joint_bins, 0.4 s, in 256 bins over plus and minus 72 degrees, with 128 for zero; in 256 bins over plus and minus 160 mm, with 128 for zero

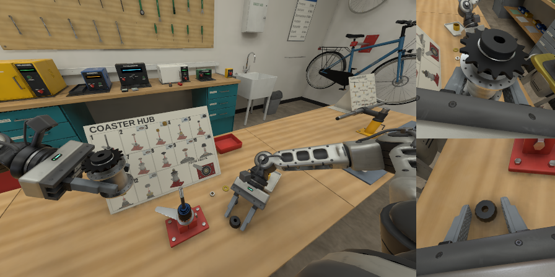R joints 60 77 -94 110 -52 60 -103, 275 -218 16, -28 71 -64, 93 36 0, 48. L joints 74 46 -73 97 -36 70 -74, 390 43 235, -37 -85 -37, -92 40 0, 48. Torso joints 433. Base. Camera 119 -40 474, 74 -38 -56, -45 -89 0

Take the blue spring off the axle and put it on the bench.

129 129 129 129 128 129 129 117 128 128 128 128 128 128 128 88 128 128 128 128
